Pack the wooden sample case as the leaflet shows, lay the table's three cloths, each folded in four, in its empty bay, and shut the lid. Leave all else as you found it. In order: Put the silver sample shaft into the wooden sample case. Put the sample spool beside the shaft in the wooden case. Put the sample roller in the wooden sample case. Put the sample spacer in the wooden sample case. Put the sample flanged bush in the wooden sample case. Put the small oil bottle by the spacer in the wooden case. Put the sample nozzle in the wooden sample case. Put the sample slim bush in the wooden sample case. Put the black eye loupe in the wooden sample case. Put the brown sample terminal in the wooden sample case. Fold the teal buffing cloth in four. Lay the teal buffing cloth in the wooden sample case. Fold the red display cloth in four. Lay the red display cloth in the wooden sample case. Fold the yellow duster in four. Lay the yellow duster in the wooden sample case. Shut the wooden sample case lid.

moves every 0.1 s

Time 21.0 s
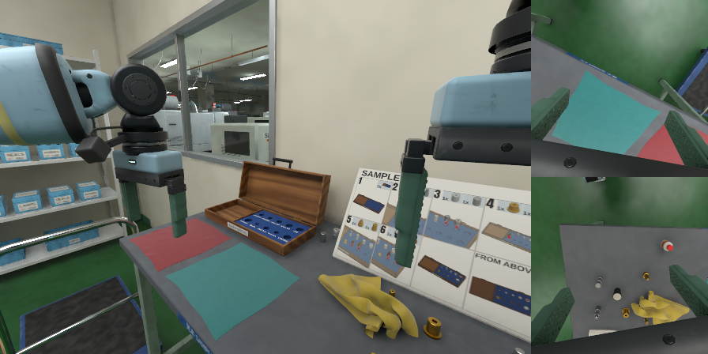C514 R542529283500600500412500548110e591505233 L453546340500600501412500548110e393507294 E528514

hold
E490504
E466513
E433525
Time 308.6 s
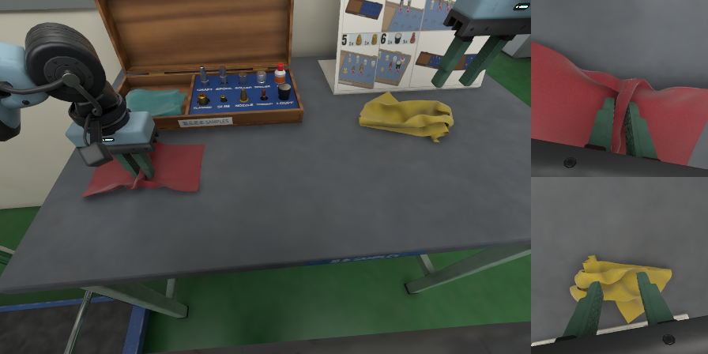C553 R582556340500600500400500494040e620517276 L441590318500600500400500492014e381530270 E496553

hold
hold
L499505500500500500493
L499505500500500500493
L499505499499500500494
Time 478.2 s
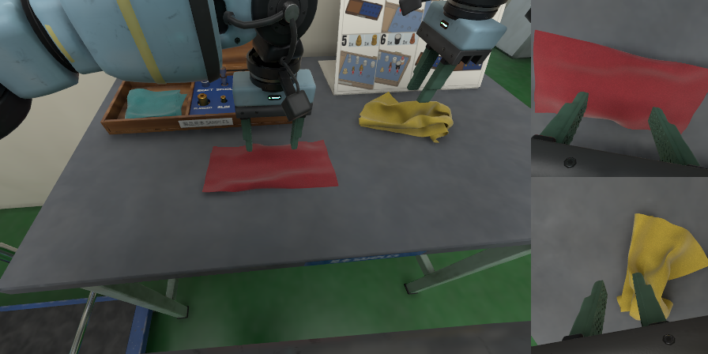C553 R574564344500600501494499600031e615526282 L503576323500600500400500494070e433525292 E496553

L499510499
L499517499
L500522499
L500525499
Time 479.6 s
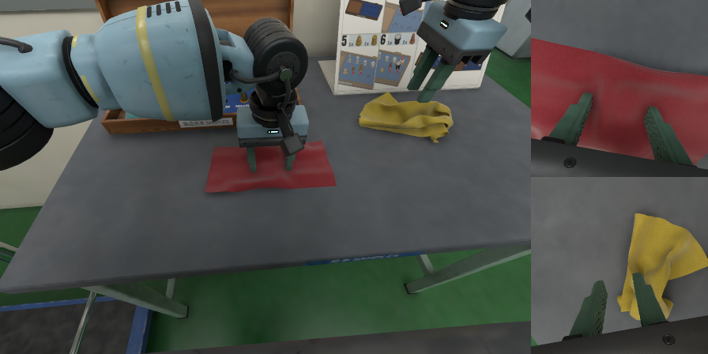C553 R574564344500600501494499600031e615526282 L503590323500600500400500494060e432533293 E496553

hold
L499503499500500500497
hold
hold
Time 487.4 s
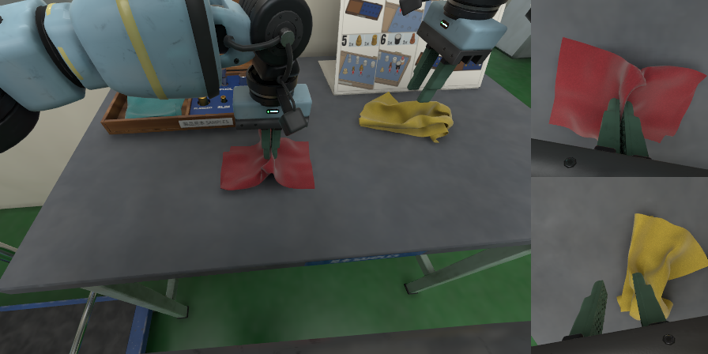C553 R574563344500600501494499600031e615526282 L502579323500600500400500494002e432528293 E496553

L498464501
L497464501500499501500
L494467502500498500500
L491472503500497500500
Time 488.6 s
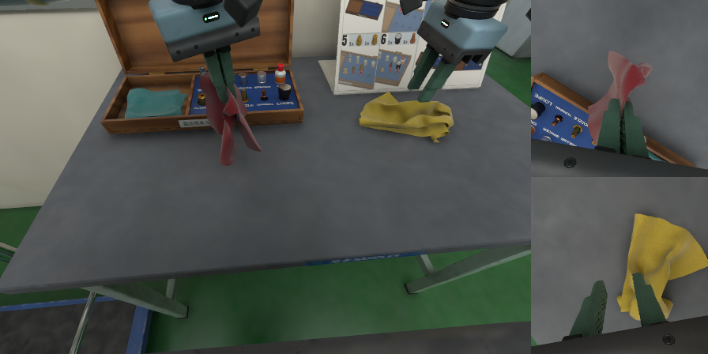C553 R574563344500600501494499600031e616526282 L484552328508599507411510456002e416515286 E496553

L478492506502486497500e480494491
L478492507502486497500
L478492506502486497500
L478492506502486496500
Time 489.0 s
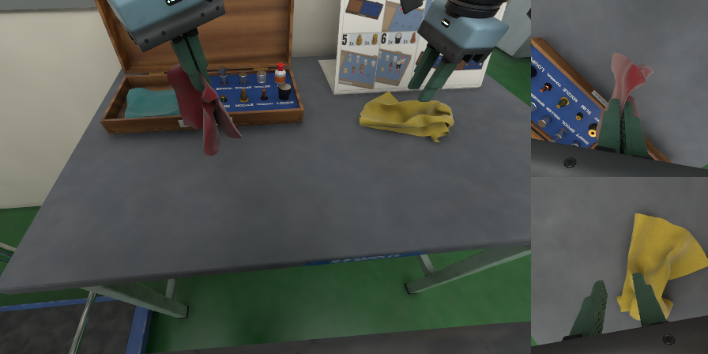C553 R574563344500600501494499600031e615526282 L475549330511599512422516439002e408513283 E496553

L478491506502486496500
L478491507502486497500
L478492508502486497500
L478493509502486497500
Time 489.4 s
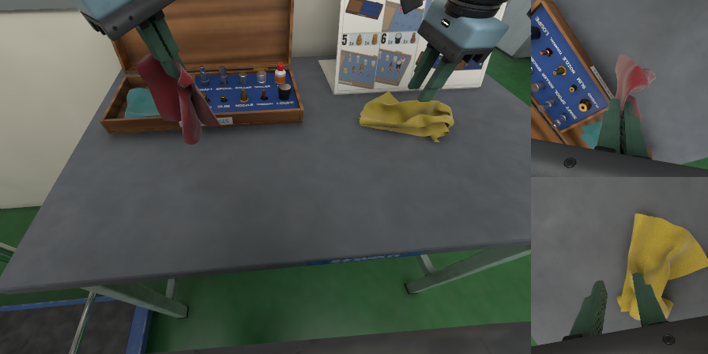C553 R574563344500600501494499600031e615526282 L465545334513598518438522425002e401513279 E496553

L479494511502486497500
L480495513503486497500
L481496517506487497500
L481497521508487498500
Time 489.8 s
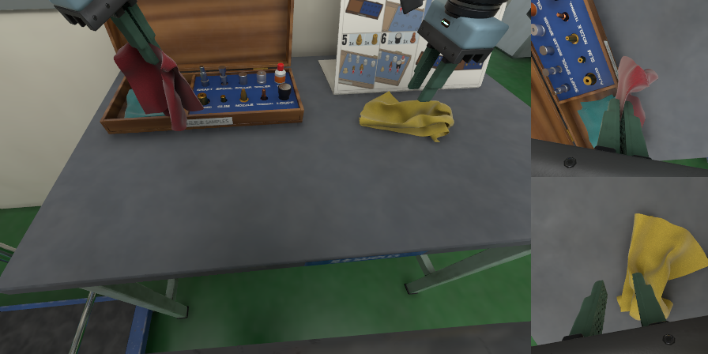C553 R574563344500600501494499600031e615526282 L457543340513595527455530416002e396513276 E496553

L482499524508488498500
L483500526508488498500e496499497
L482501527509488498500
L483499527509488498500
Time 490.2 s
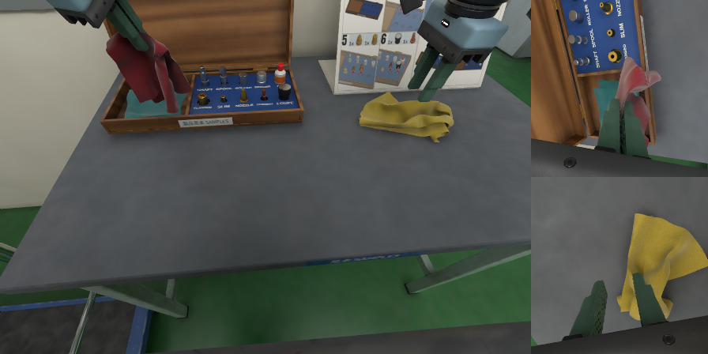C553 R574563344500600501494499600031e615526282 L449543351510591540472541413002e393513275 E496553

L483500527508488498500
L483500528509488499500
L483500528509488499500
L483500527509488498500
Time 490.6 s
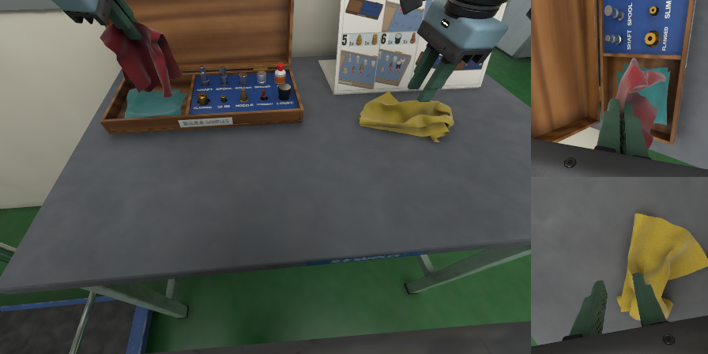C553 R574563344500600501494499600031e615526282 L443543362505586551486551415002e394515276 E496553

L483500526509488498500
L483500524508489498500
L486500521507491498500
L489500517506492499500
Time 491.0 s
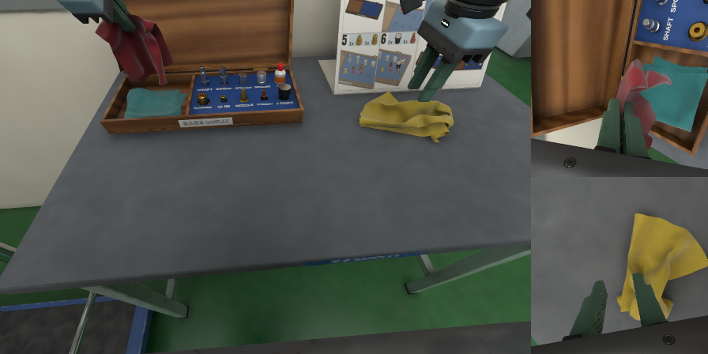C553 R574563344500600501494499600031e615526282 L435543373498579561502561421002e395517277 E496553

L492499513504494500500
L495499509503496500500
L497500504
hold
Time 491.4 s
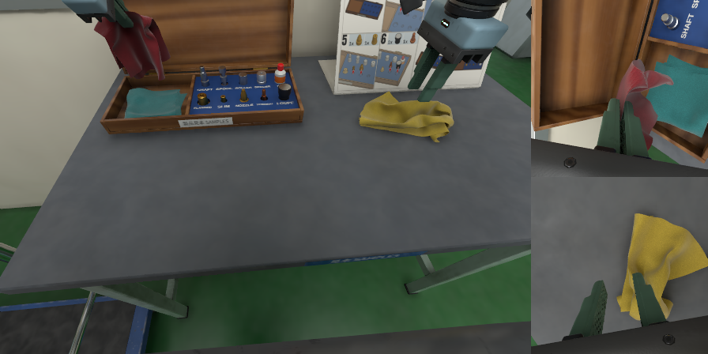C553 R574563344500600501494499600031e615526282 L433543376495577564506564423002e396517278 E496553

hold
hold
hold
hold
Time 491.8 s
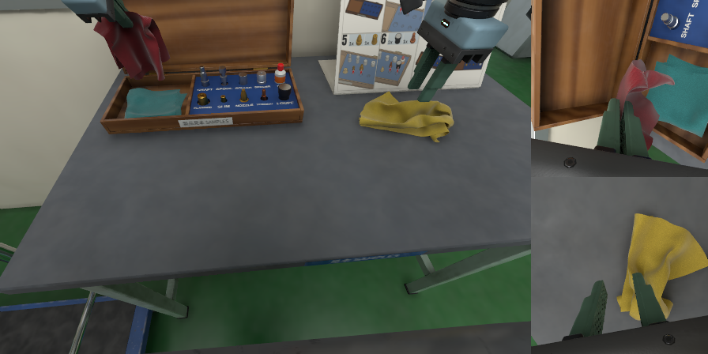C553 R574563344500600501494499600031e615526282 L433543376495577564506564423002e396517278 E496553

hold
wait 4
L500500500500498499500
L500500499499496497500
L500499499499494496500
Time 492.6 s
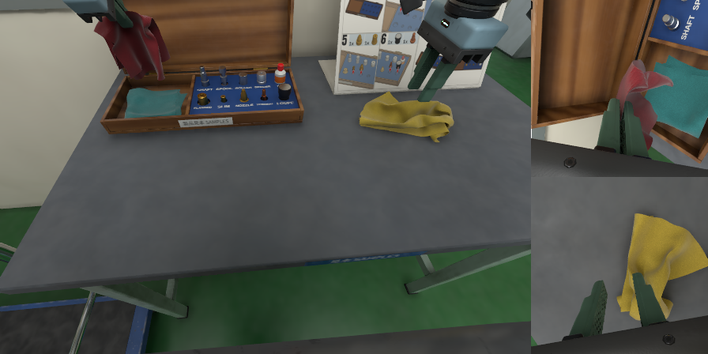C553 R574563344500600501494499600031e615526282 L433543376494578563511563423002e396517278 E496553

L500499498499492496500
L500499498498490495500
L500499498498488493500
L499499497498486492500
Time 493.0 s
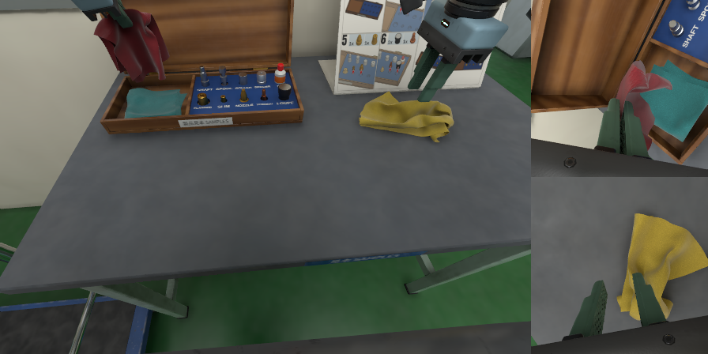C553 R574563344500600501494499600031e615526282 L433543375492579560526560424002e398517279 E496553

L499499497498486492500
L500499497498486492500
L501499497497485492500
L500499497497485492500e507494501
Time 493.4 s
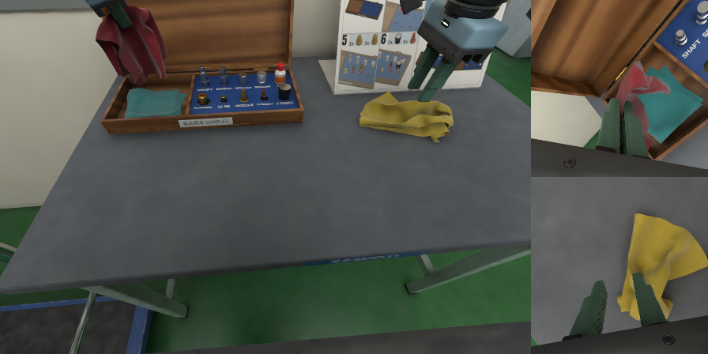C553 R574563344500600501494499600031e615526282 L433542374489583554551552431002e400516280 E496553

L500499497498486492500
L500499496498486492500
L500500496497486492500
L500500497497486492500
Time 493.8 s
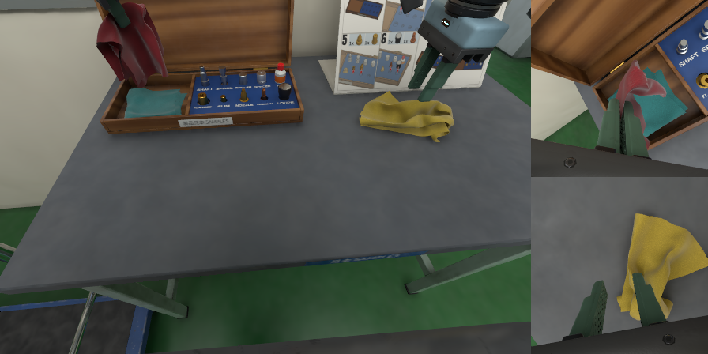C553 R574563344500600501494499600031e615526282 L433542372489586549570542442002e402514281 E496553

L500500497498486492500
L500499497498486492500
L500499497498485492500
L501499497497485492500
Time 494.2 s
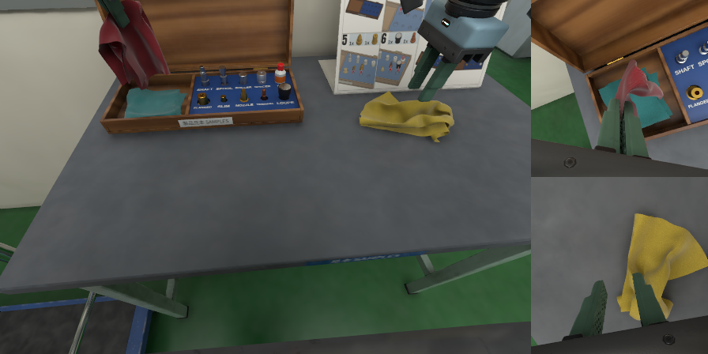C553 R574563344500600501494499600031e615526282 L433541371489589544585531458002e404514282 E496553

L501500497497486492500
L501500496498486492500
L500499496498486492500
L500499497497486492500
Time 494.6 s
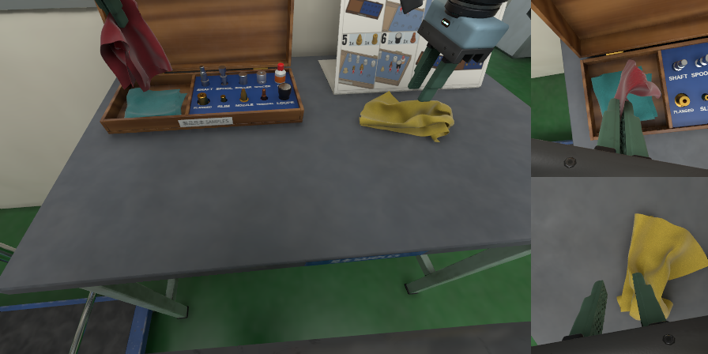C553 R574563344500600501494499600031e615526282 L433541369491592538595519476002e406514282 E496553

L501499497497486492500
L501499497498485492500
L501499497498485492500
L501500498498486492500
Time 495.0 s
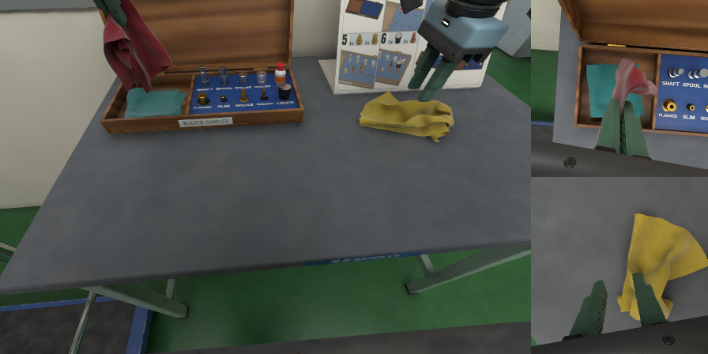C553 R574563344500600501494499600031e615526282 L434541368495594533600506497002e407514283 E496553

L501500499498486492500
L501500500499486493500
L501500500500485493500
L500500501501484494500
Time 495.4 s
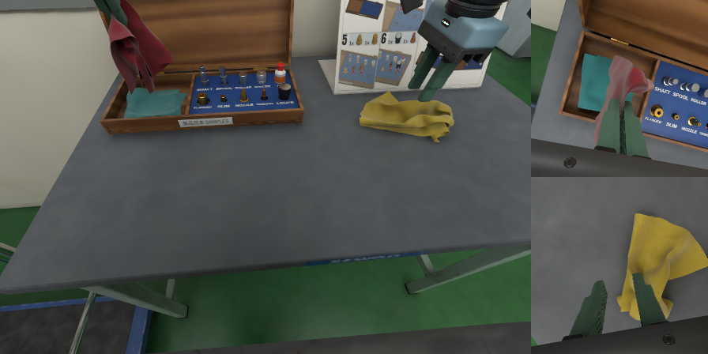C553 R574563344500600501494499600031e615526282 L434541368498595532598495519002e408514283 E496553

L499501503501485494500
L500501503501485494500
L500501503502485494500
L500501503502484495500
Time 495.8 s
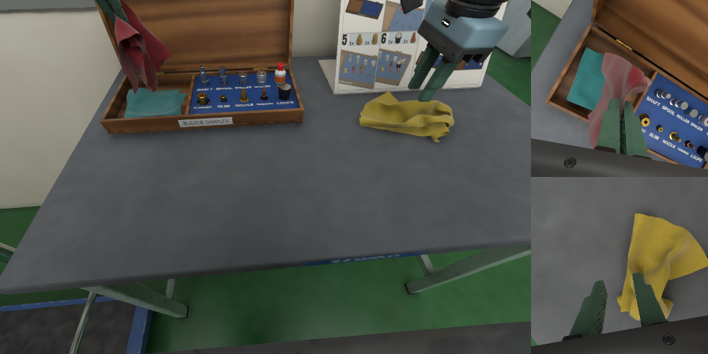C553 R574563344500600501494499600031e615526282 L434541369499594533592488538002e408515283 E496553

L500502503501484494500
L500502504501485494500
L500502504502485494500
L500501503502485495500
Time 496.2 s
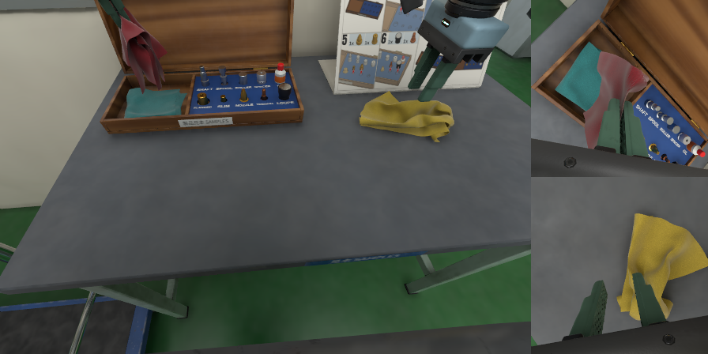C553 R574563344500600501494499600031e615526282 L434542371499594535577478560002e408515284 E496553

L499501503501484495500
L500501503501484494500
L500502503501485494500
L500502503502485494500
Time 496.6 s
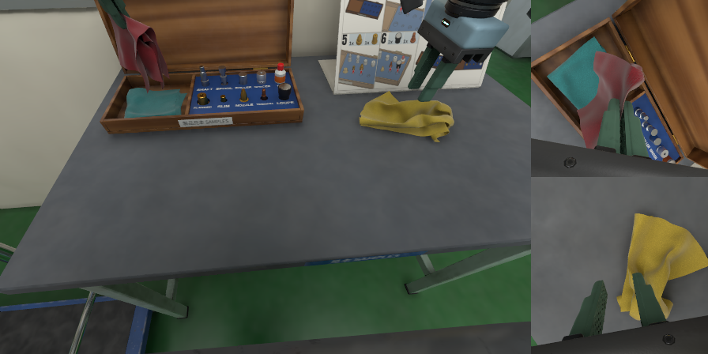C553 R574563344500600501494499600031e615526282 L434543372499593537559471575002e408516284 E496553

L500501503502485494500
L499501503501485494500
L499501503501484494500
L500502503501484494500
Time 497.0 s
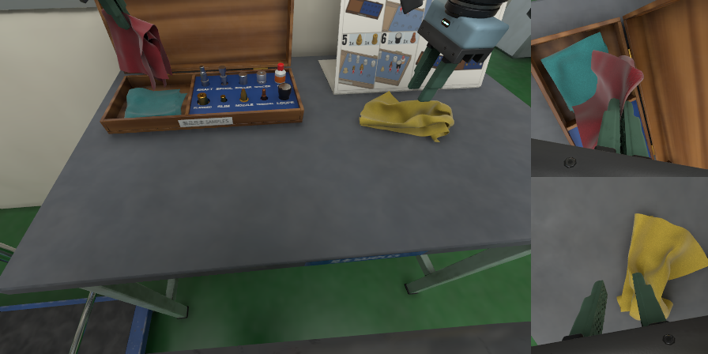C553 R574563344500600501494499600031e615526282 L434543373499592538537465586002e408516284 E496553

L500501503502485495500
L500501504502485495500
L500501503501484494500
L500502503501485494500
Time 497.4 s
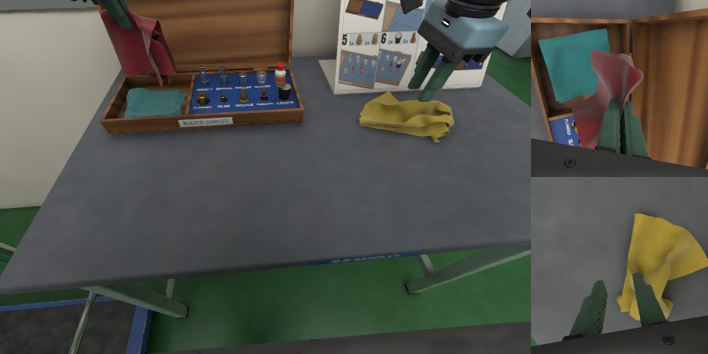C553 R574563344500600501494499600031e615526282 L434544375498592540514461591002e409517285 E496553

L499501503501486495500
L499501503501488496500
L500501502501490496500e501498500
L500501501501493497500
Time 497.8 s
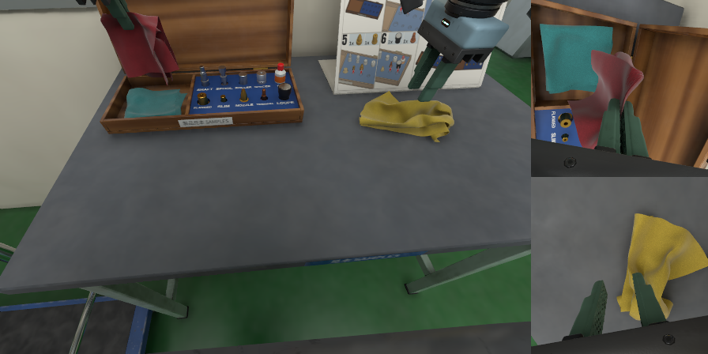C553 R574563344500600501494499600031e615526282 L434544376497591540496459591002e410517285 E496553

L500500501501495498500
hold
hold
hold
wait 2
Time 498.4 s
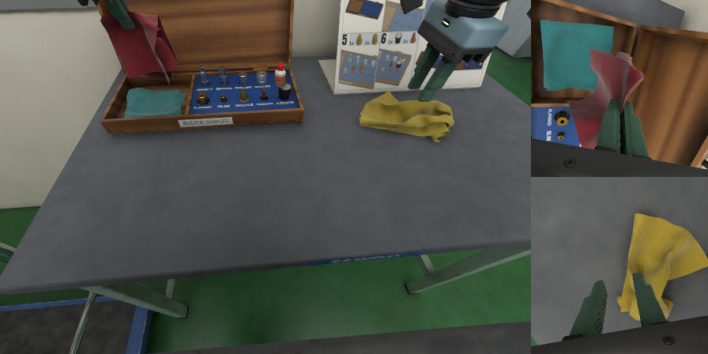C553 R574563344500600501494499600031e615526282 L434544376496591541493459591002e410517285 E496553

hold
hold
B502500500
B511500500
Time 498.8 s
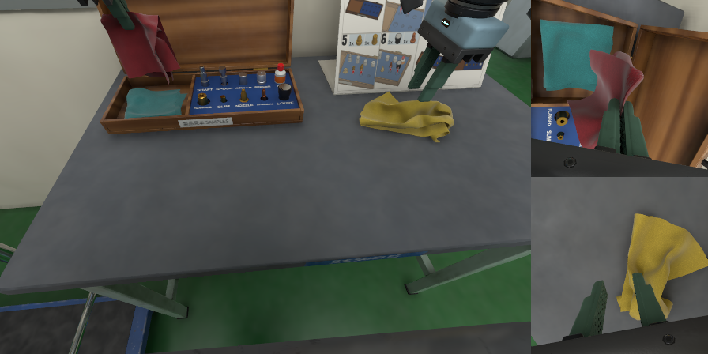C553 R574563344500600501494499600031e615526282 L434544376496591541493459591002e410517285 E496553

B523500500
B530500500
R500503503499500500500 B526500500
B513500500
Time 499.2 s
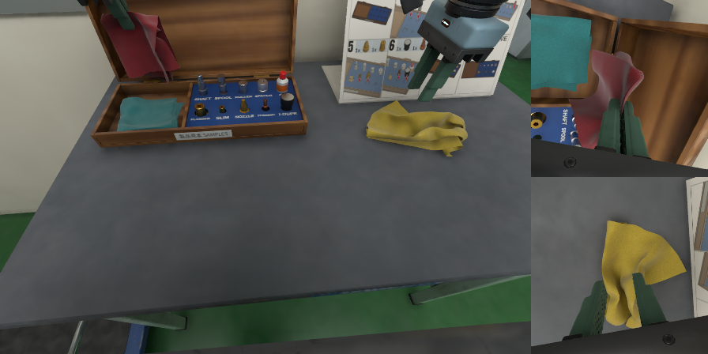C553 R574564344500600500494500600031e616526280 L434545376496591540493460591002e410516283 E496553

hold
hold
hold
hold
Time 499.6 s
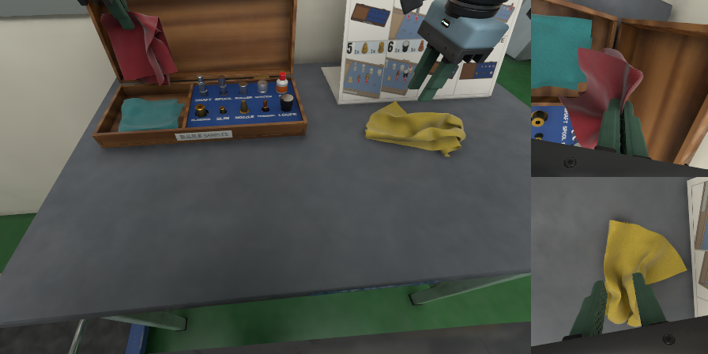C553 R574563344500600500494500600031e615526282 L434544376496591541493459591002e410517285 E496553

hold
L500499499
hold
hold
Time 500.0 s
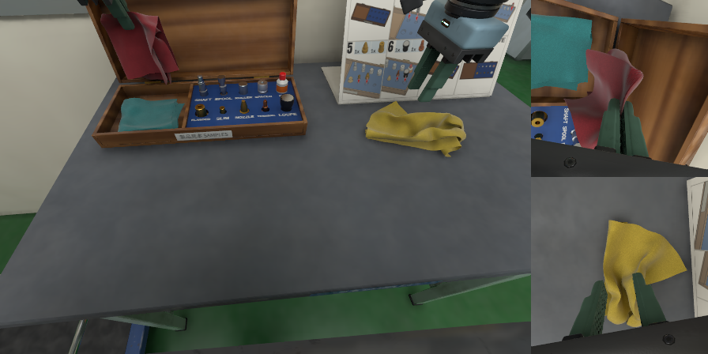C553 R574563344500600500494500600031e615526282 L434544376496591541493459591002e410517285 E496553

hold
hold
hold
hold
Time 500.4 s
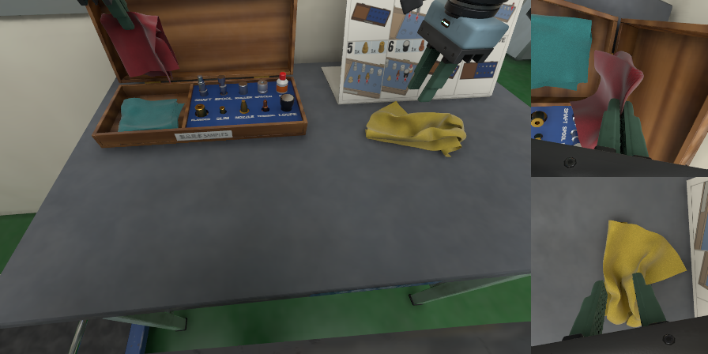C553 R574563344500600500494500600031e615526282 L434544376496591541493459591002e410517285 E496553

hold
hold
hold
hold
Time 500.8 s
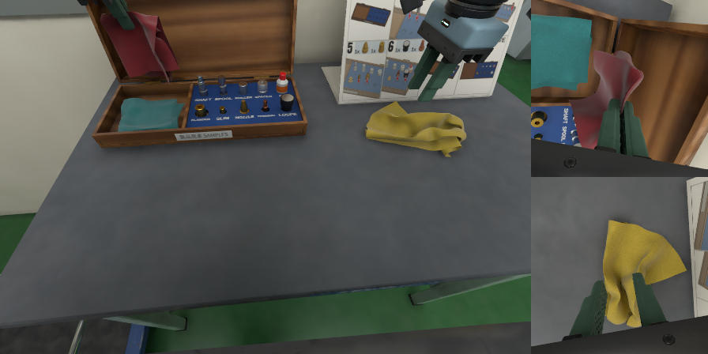C553 R574563344500600500494500600031e615526282 L434544376496591541493459591002e410517285 E496553

hold
hold
hold
hold
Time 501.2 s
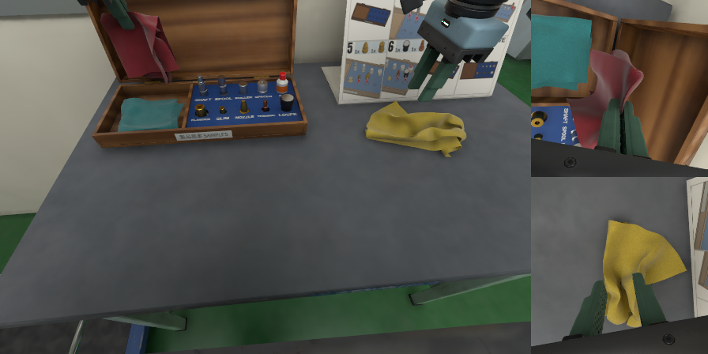C553 R574563344500600500494500600031e615526282 L434544376496591541493459591002e410517285 E496553

hold
hold
hold
hold
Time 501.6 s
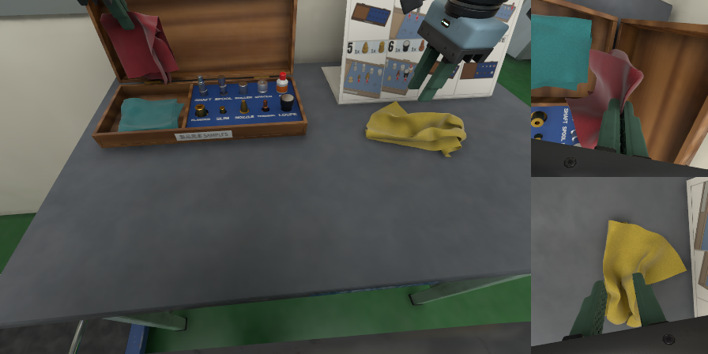C553 R574563344500600500494500600031e615526282 L434544376496591541493459591002e410517285 E496553

hold
hold
hold
hold
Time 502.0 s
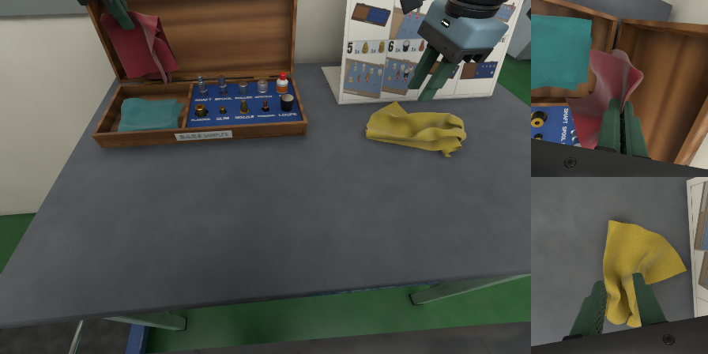C553 R574563344500600500494500600031e615526282 L434544376496591541493459591002e410517285 E496553

hold
hold
hold
hold
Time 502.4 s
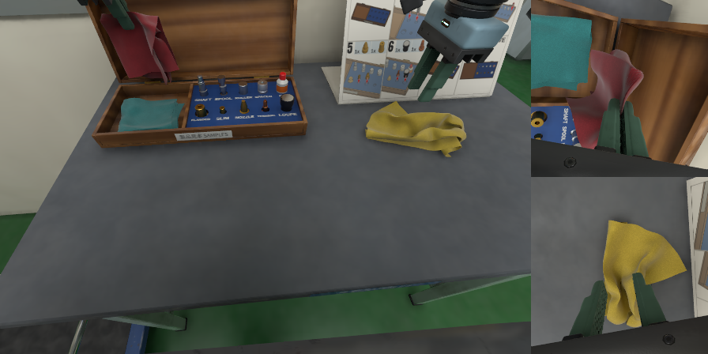C553 R574563344500600500494500600031e615526282 L434544376496591541493459591002e410517285 E496553

hold
hold
L500501501500499500500
L500502501500498500500
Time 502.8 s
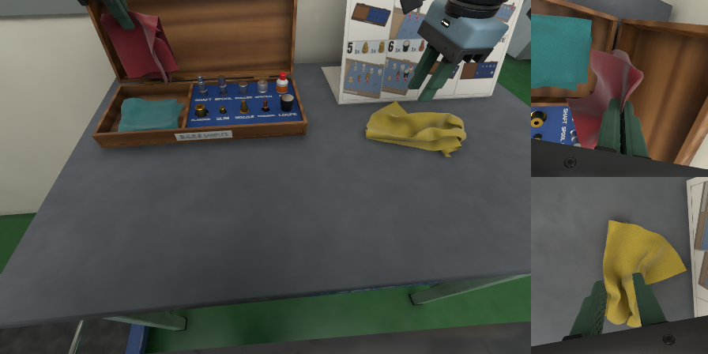C553 R574563344500600500494500600031e615526282 L434544376496591541492459591002e410517285 E496553

L501503502500496500500
L501504503500495500500
L500506504500493500500
L500507505500492500500
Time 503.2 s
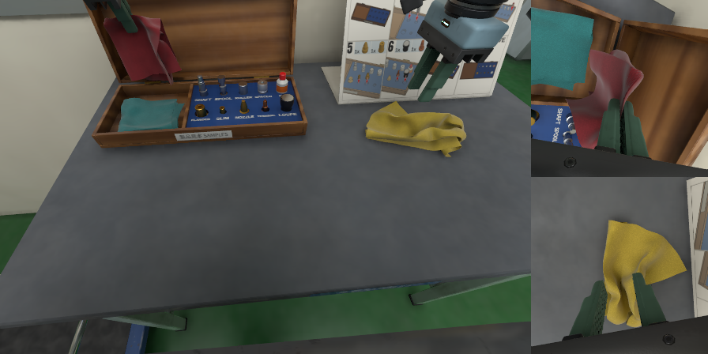C553 R574563344500600500494500600031e615526282 L434546377493591540486459590002e412517286 E496553

L501507506500491500500
L501507506500491500500
L500508505500491500500
L501508505500491500500
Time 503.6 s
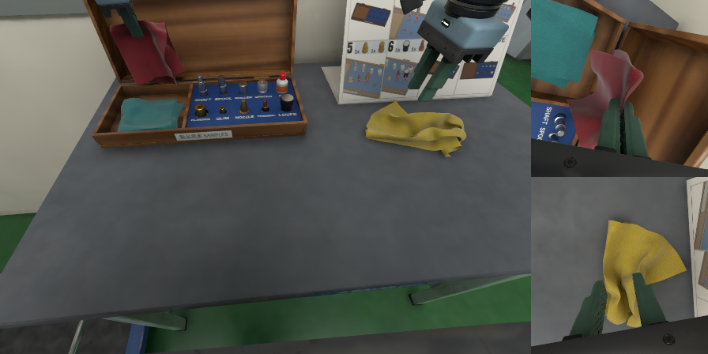C553 R574563344500600500494500600031e615526282 L434550380488591539472459587002e417518288 E496553

L501508505500490500500
L501508505500491500500
L500513504500494500500
L500517501500496500500
